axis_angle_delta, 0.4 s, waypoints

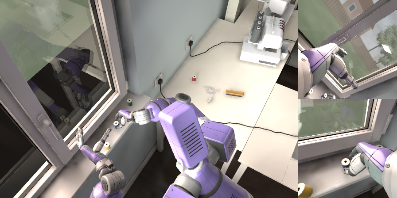R 595 -50 233, 33 49 -81, 83 -55 0, 12, tips 15 29 124, 15 67 125, 6 45 63, -10 43 56. L 470 178 622, 47 -88 2, -88 -47 4, 96, tips 15 12 123, 21 -106 124, 4 -106 125, -13 -107 122. Camera -36 487 1557, 35 -47 -81, -84 -54 -4

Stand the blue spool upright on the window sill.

right position: 0.0 0.0 -0.5; gripper: 1.5; thumb: 0.0 -0.1 0.0; index: 0.0 0.3 0.0; middle: 0.0 0.0 0.0; ring: 0.0 0.0 0.0
left position: 0.0 0.0 0.0
